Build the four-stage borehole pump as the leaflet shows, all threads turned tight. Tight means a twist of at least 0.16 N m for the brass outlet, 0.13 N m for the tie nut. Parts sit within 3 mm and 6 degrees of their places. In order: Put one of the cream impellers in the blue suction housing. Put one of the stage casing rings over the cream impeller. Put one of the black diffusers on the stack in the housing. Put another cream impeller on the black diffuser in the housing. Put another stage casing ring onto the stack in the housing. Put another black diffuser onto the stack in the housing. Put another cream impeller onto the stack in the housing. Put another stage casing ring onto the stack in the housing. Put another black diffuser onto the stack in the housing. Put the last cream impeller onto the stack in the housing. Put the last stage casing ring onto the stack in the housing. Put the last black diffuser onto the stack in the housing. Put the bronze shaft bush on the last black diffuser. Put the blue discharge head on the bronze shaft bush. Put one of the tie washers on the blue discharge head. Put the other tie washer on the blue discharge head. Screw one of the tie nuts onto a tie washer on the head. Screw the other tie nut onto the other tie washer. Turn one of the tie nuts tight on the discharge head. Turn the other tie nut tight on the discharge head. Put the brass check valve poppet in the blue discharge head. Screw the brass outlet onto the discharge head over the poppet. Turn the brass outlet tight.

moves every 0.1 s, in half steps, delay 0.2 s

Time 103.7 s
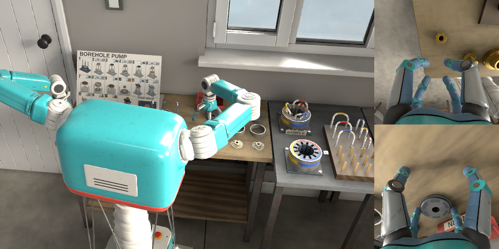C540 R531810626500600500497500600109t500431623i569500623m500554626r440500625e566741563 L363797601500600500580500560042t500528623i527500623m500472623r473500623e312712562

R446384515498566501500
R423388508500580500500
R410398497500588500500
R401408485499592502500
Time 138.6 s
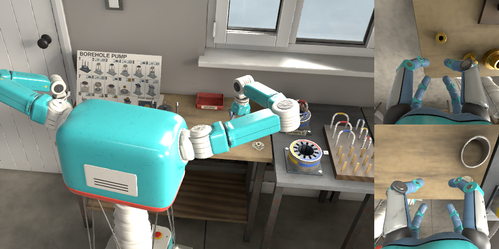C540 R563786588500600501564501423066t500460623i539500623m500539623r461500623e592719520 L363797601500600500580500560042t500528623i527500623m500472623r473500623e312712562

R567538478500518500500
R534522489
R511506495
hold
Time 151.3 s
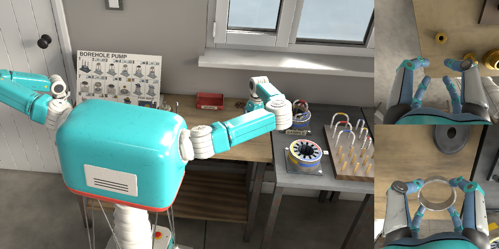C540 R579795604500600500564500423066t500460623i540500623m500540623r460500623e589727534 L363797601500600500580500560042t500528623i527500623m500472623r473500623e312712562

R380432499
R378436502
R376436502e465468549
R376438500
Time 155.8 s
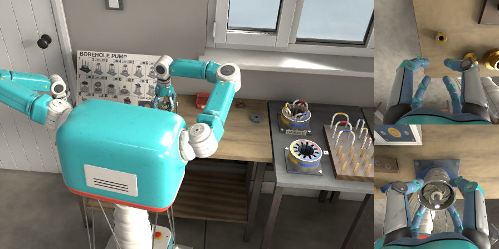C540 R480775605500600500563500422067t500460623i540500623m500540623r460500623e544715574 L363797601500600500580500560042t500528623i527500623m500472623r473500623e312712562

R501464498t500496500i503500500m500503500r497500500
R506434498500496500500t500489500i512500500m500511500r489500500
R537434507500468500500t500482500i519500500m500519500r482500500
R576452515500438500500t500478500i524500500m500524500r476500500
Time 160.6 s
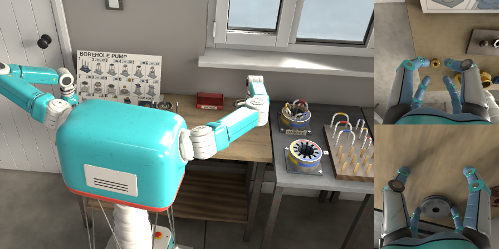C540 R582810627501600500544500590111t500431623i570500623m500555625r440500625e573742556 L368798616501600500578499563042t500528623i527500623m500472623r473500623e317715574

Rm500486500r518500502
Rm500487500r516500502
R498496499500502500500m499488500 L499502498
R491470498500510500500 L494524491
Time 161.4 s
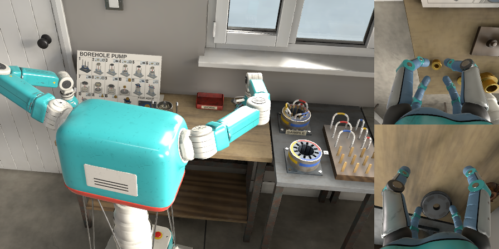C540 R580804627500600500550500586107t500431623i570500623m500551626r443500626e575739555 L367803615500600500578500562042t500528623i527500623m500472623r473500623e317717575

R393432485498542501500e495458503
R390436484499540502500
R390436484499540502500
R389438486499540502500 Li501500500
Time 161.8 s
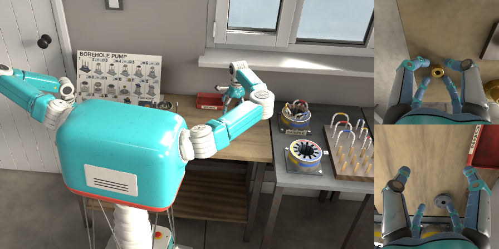C540 R562790625501600500572499569097t500431623i570500623m500541626r455500627e576730554 L367809615500600500578501563042t500528623i527500623m500472623r473500623e317719577

R389440486501538502500
R388442485500538500500
R386444483498540501500
R384448486498540501500
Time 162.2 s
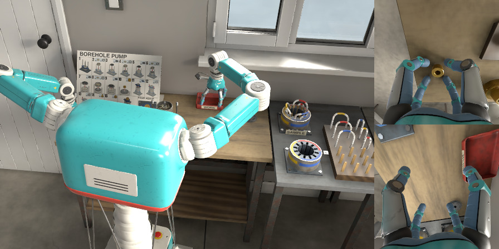C540 R534776621500600501591500542096t500431623i570500623m500541626r456500627e571723558 L367809615500600500578501563042t500528623i527500623m500472623r473500623e317719577

R384450486501540502500
R382454484501542502500
R381460482498544501500
R380470485498548501500e420468532
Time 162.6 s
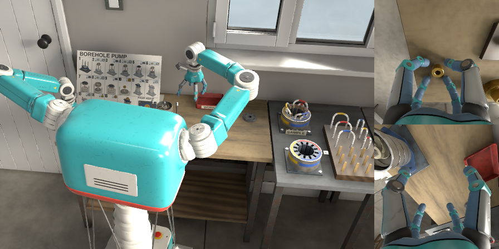C540 R509764618500600501599500513096t500431623i570500623m500541626r456500627e559716566 L367809615500600500578501563042t500528623i528500623m500472623r473500623e317719577

R384484486501550502500
R414510488501544502500
R448532493500534500500
R479526497500520500500
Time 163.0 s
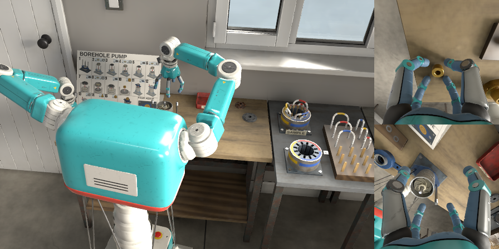C540 R483758615500600500598500478096t500431623i570500623m500541626r456500627e542710573 L367809615500600500578501563042t500528623i528500623m500472623r473500623e317719577

hold
hold
hold
hold
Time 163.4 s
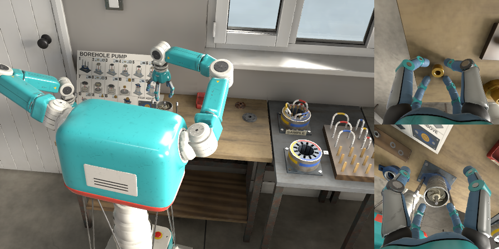C540 R476763614500600500593500463096t500431623i570500623m500540626r456500627e537711575 L367809615500600500578501563042t500528623i528500623m500472623r473500623e317719577

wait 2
R525482501500486500500t500502500i498500500m500527497r477500496 Lt500492500i492500500m500509500r509500500
R556472508500470500500t500500499i499500500m500529497r475500496 Lt500488500i488500500m500512500r512500500
R588486512500462500500t500499500 Lt500488500i488500500m500513500r513500500
R608508517500462500500i501500500 Lt500497499i495500498m500506498r506500498
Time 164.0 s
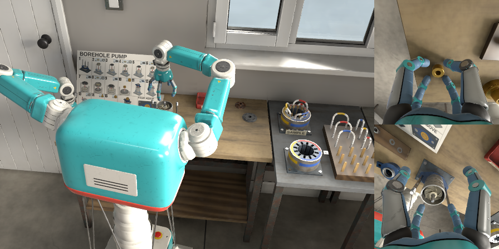C540 R480761615500600500595500470106t500432623i569500623m500552626r447500626e539711575 L367809615500600500578501563035t500524623i525500623m500475624r476500624e317719577

R617524518502464499500r496500499 L500496500t500489495i483500492m500518491r518500491
R616532516502464499500 L500490500t500480487i472500481m500529480r529500480
R614536517500464500500 L506464498t500477486i469500479m500531478r531500478
R614540517500466500500 L518434497
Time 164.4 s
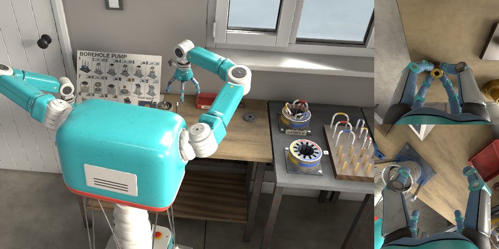C540 R500763618500600500600500494125t500430623i569500623m500569623r432500623e554714569 L367809615500600499578501563018t500516622i516500622m500485622r485500622e317719577

R614542515502468499500 L547414498r530500478
R612544517501468498500 L573406495i470500478r531500477
R610546518501468498500 L587408493t500477485i468500477m500532476r532500475e534480541
R610548518502468499500 L592412494t500476484i467500475m500533474r533500474e542476549
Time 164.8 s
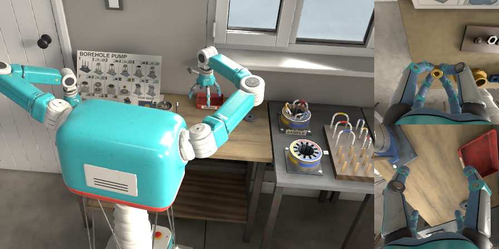C540 R529774622499600500597501523126t500430623i569500623m500569623r431500623e567721562 L374794614500600500578500563015t500515622i515500621m500486622r486500622e317716576

R610548516500468500500 L594414494e552476554
R610550516499466498500 L596416495e561474556
R606552515501464498500 L598422494e569472556
R601554514502464499500 L595428493e572472551
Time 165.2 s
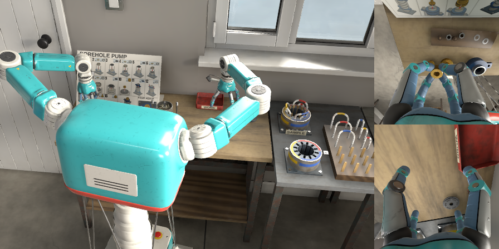C540 R553785627499600500589501545126t500430623i569500623m500569623r431500623e573727557 L394776613499600500578500563015t500514622i514500621m500486622r486500622e326711586

R582546511502466499500 L581444493e567478542
R554538508501470498500 L563464496e554484531
R526520503501482498500 L532482497
R506502500 L510494497
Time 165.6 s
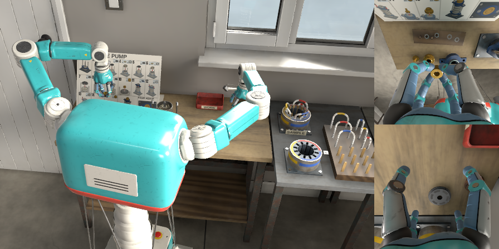C540 R573797630499600500575501567126t500430623i569500623m500569623r431500623e573734557 L414762613499600500578501563015t500514622i514500621m500486622r486500622e342705598

R499496498500498500500
hold
hold
R499496498
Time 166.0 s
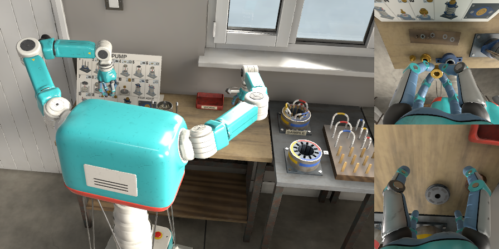C540 R575798630500600500570500571126t500430623i569500623m500569623r431500623e572736558 L416761612500600500578500563015t500514622i514500621m500486622r486500622e346704600

L499498498500498500500
hold
hold
hold
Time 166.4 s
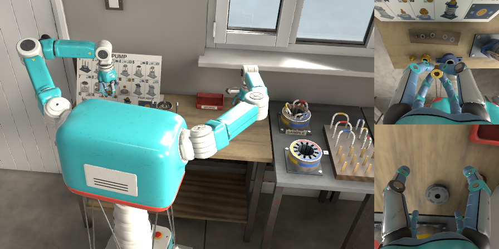C540 R575798630500600500571500571126t500430623i569500623m500569623r431500623e572736558 L416761612500600500577500563015t500514622i514500621m500486622r486500622e346704600

R496516501
R495538503
R495546503500502500500
R494542502
R498532499
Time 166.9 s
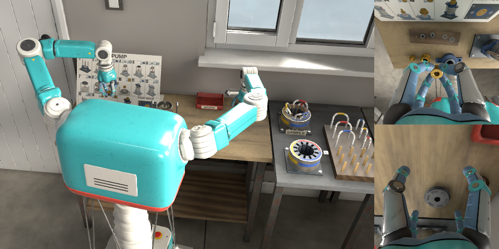C540 R575801630500600500571500571126t500430623i569500623m500569623r431500623e571738559 L416761612500600500577500563015t500514622i514500621m500486622r486500622e346704600

R500522500
R500510500
R499502498
hold
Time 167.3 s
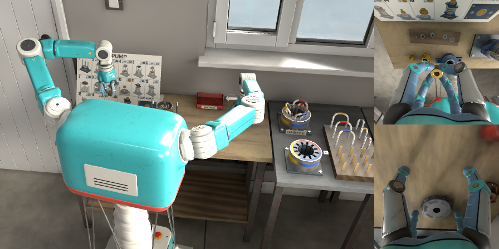C540 R574811631500600500571500570126t500430623i569500623m500569623r431500623e569742560 L416761613500600500577500563015t500514622i514500621m500486622r486500622e346704600

hold
hold
R499500498t500501500
hold
hold
R499498498
R499496498
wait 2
Rm500491502r498500501
Rm500485503r504500500
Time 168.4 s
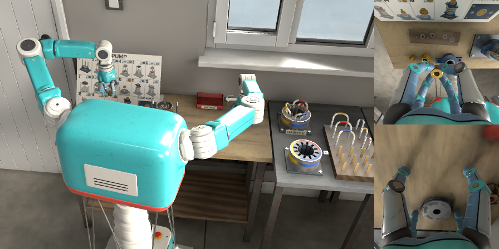C540 R574811631500600500571500570125t500431623i569500623m500569623r430500623e569743560 L416761613500600500577500563015t500514622i514500621m500486622r486500622e346704600

Rm500485503r515500504
Rm500484502r516500504
Rm500483502
Rm500483501
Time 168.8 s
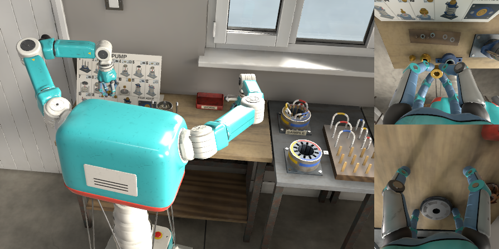C540 R574811631500600500571500570116t500431623i569500623m500560625r434500624e569742560 L416761612500600500577500563015t500514622i514500621m500486622r486500622e346704600

Rm500483500
Rt500500499
hold
Rm500488500r509500502
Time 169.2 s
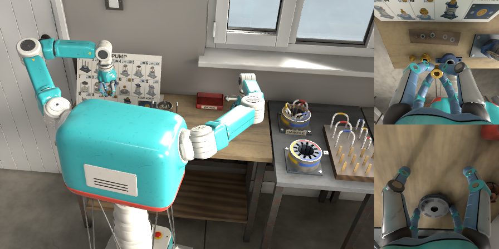C540 R574810631501600500571499570106t500431623i569500623m500551626r437500626e569742560 L416761612500600500577500563015t500514622i514500621m500486622r486500622e346704600

Rr510500502 Li467500474m500532475
Rm499489500
Rm500501501r500500501
Rm500504501r501500501
Rm500506501r502500502
Rm500509500r502500502
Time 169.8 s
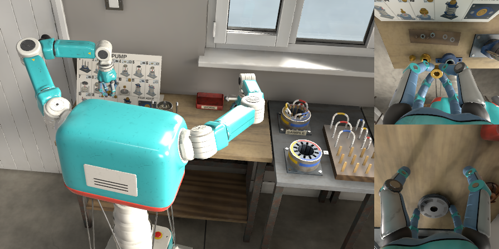C540 R574810631500600500571499570106t500431623i569500623m500550626r435500626e569742560 L416761612500600500577500563015t500514622i514500621m500486622r486500622e346704600

Rm500512498r501500501
Rm500515497r497500500
Rm500513497r495500498
Rm500506499r493500496
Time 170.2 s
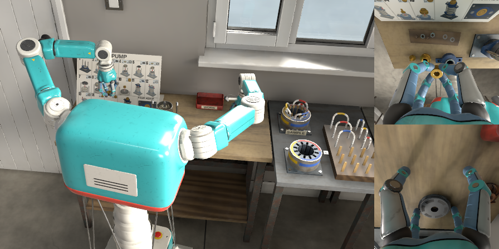C540 R574810631500600500571499570113t500431623i569500623m500557627r435500627e570742560 L416761612500600500577500563015t500514622i514500621m500486622r486500622e346704600

Rm500502500r494500497 L499496498
Rr494500497
Rm500500501r494500497
Rr495500497
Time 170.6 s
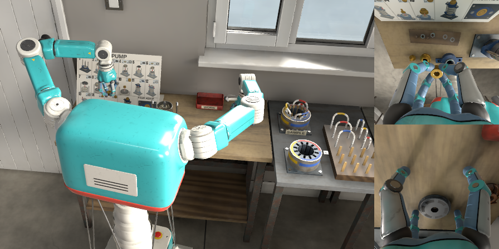C540 R574811631500600500571500570124t500431622i569500623m500568624r430500625e569742560 L416761613500600500577500563015t500514622i514500621m500486622r486500622e346704600

Rm500499501r496500497
Rm500498501r504500501
R497498497m500497501r508500503
R493496496
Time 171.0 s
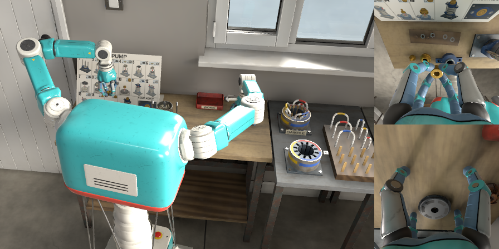C540 R574811631500600500571500570124t500431622i569500623m500569625r423500622e569742560 L416761612500600500577500563015t500514622i514500621m500486622r486500622e346704600

R490498494
R490498494m500497500r507500503
Rm500498500r508500504
Rr507500503
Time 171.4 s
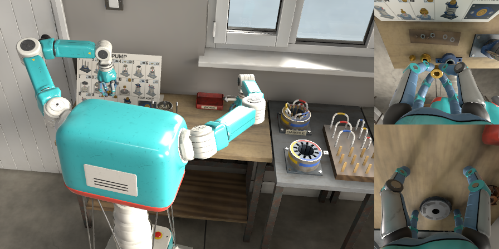C540 R572811630500600500571500570123t500431622i569500623m500567626r430500624e570742559 L416761612500600500577500563015t500514622i514500621m500486622r486500622e346704600

Rm500502499r508500503
hold
Rm500503497r497500498
Rm500492501r494500496
Rm500490502r499500499
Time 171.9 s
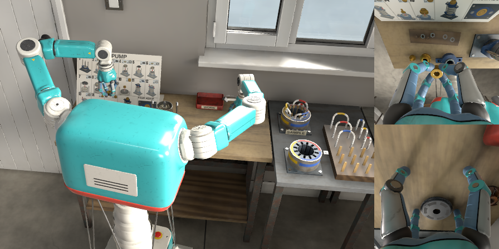C540 R572811630500600500571500570123t500431623i569500623m500567625r433500626e570742559 L416761612500600500577500563015t500514622i514500621m500486622r486500622e346704600

Rm500488502r508500502
Rm500487502r515500504
Rm500484502r517500504
Rm500483501r517500503
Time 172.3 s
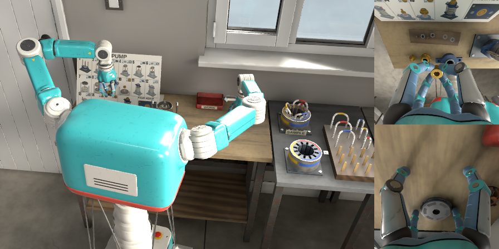C540 R572811630500600500571500570115t500431623i569500623m500560626r433500625e570742559 L416761612500600500577500563015t500514622i514500621m500486622r486500622e346704600

R498502499m500484501r517500503
Rm500485500
hold
Rm500487500
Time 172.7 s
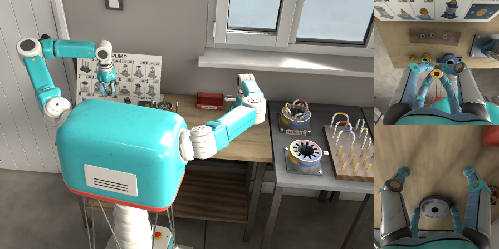C540 R572810630501600500571499570108t500431623i569500623m500553627r438500626e570742559 L416761612500600500577500563015t500514622i514500621m500486622r486500622e346704600

Rm500488500
Rr516500502
R496498499
R487470497501508502500
R471436493501518502500
R443414488501528502500
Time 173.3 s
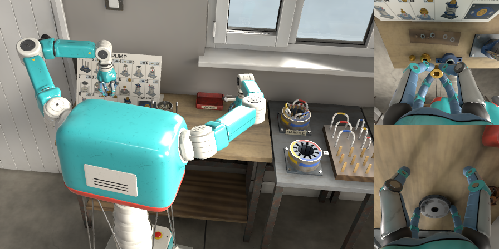C540 R572810630500600500572500570107t500431623i569500623m500552627r439500627e570742559 L416761613500600500577500563015t500514622i514500621m500486622r486500622e346704600

R411414485500534500500
R396420482498536501500
R391424482498536501500 Lt500476483i467499474m499532476r533499474
R391426480501536502500e483456515
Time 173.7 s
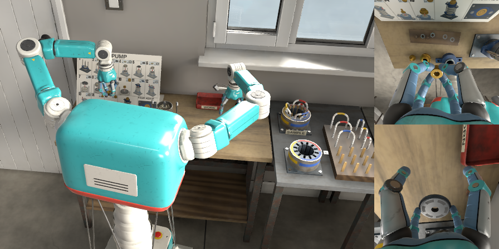C540 R557793628501600500585499552107t500431623i569500623m500552626r439500627e573733557 L416761612500600500577500563015t500514622i514500621m500486622r486500622e346704600

R389430480501534502500
R387432481498534501500
R385436479498534501500
R385438479501534502500
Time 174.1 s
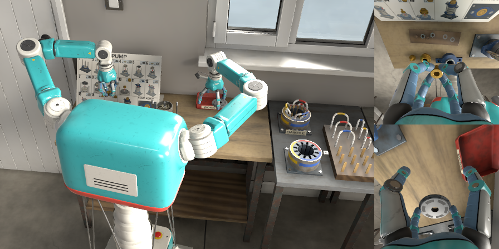C540 R533778624500600500596500528107t500431623i569500623m500552626r439500627e570724560 L416761612500600500577500563015t500514621i514500621m500486622r486500622e346704600

R385440479501534502500
R383444480498536501500
R378450479498538501500
R376460479500542500500
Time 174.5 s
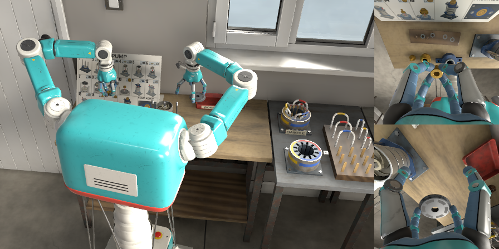C540 R508765620500600500600500503107t500431623i569500623m500552626r439500627e560717566 L416761612500600500577500563015t500514621i514500621m500486622r486500622e346704600

R383476480500542500500
R411508485499538502500
R445532490499530502500
R478526496500518500500
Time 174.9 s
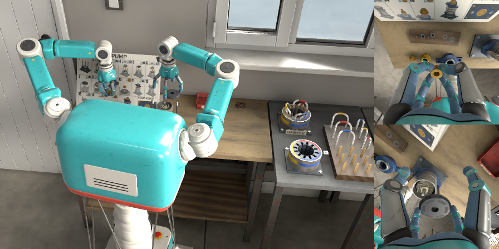C540 R482758615501600500596500473107t500431623i569500623m500552626r439500627e542711573 L416761612500600500577500563015t500514621i514500621m500486622r486500622e346704600

R493506498
hold
R499496498
hold
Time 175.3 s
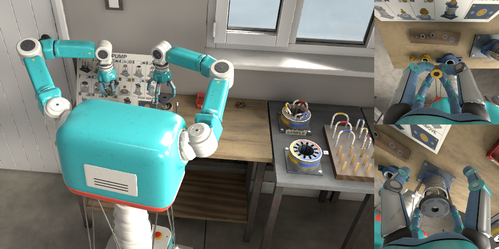C540 R477763615500600500593500462107t500431623i569500623m500552626r439500627e538712575 L416761613500600500577500563015t500514621i514500621m500486622r486500622e346704600

R499498498
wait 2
R501504496
R502512493 Li467499474m499532476r533499475
R501520496 Li467499474m499532476r533499475
R499524498 Li467499474m499532476r533499475
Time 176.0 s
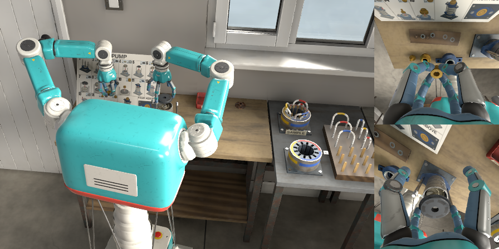C540 R477764614500600500593500462107t500431623i569500623m500552626r439500627e538713575 L416761613500600500577500563015t500514621i514500621m500486622r486500622e346704600

R499522498 Li467499474m499532476r533499475
R499516498 Li467499473m499532475r533499474
R499512498 Li467499473m499532476r533499474
R499512498 Li467499474m499532476r533499474
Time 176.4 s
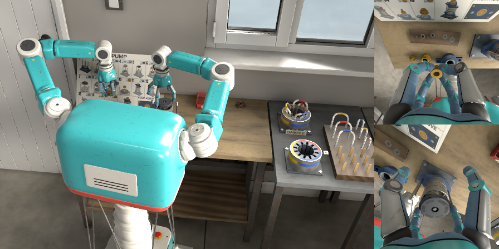C540 R477769614500600500593500462107t500431623i569500623m500552626r439500627e539715576 L416761613500600500577500563015t500514621i514500621m500486622r486500622e346704600

R499510498 Li467499474m499532476r533499474
R499506498 Li467499474m499532476r533499474
Lt500476484i467499473m499532476r533499474
Li467499473m499532476r533499474
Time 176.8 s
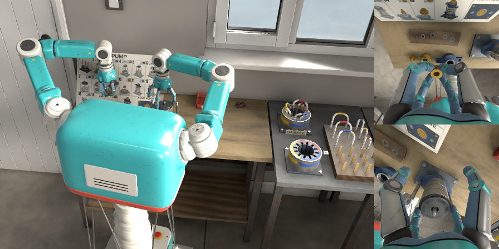C540 R477772614500600500593500462107t500431623i569500623m500552626r439500627e539717576 L416761613500600500577500563015t500514621i514500621m500486622r486500622e346704600

Li467499474m499532476r533499474
Li467499474m499532476r533499474
Li467499474m499532476r533499474
Li467499473m499532476r533499474
Li467499473m499532476r533498474
Li467499474m499532476r533498474
Rm500508500r496500500 Li467499474m499532476r533498474
Li467498474m499532476r533498474
Rm500510499 Li467498473m499532476r533498474
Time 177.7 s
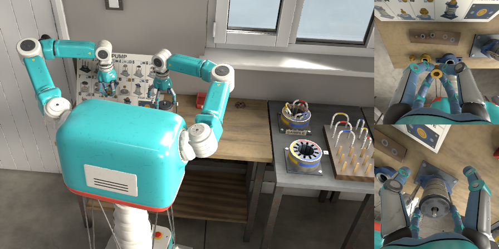C540 R477772614500600500593500462107t500431623i569500623m500552626r439500627e539717576 L416761612500600500577500563015t500514622i514500621m500486622r486500622e346704600

Rm500509498r496500499 Li467498473m499532476r533498474
Rm500510497r497500498 Li467498474m499532476r533498474
Rm500507498r496500497 Li467498474m499532476r533498474
Rr496500497 Li467498474m499532476r533498474
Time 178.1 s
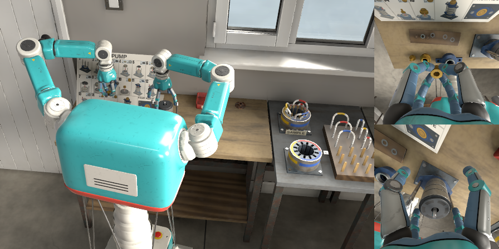C540 R477773614500600500593500462118t500431622i569500623m500563626r434500626e539717576 L416761613500600500577500563015t500514622i514500621m500486622r486500622e346704600

Rm500501499r499500498 Li467498473m499532476r533498474
Rr501500499 Li467498473m499532476r533498474
Li467498473m499532476r533498474
Li467498474m499532476r533498474
Li467498474m499532476r533498474
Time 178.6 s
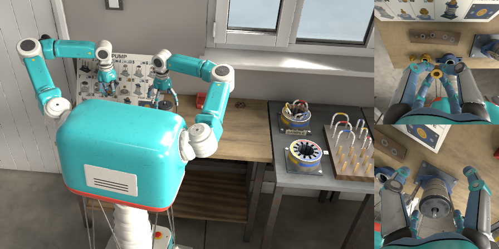C540 R477773614500600500593500462123t500431622i569500623m500567624r433500623e539717576 L416761613500600500577500563015t500514622i514500621m500486622r486500622e346704600

Li467498473m499532476r533498474
R501492498 Li467498473m499532476r533498474
R505462497 Li467498473m499532476r533498474
R519432493 L506496498i467498473m499532476r533498474
R561432481e554458469 L540494493i467498473m499532476r533498474
R603450468e589470453 L580492489i467498473m499532476r533498474
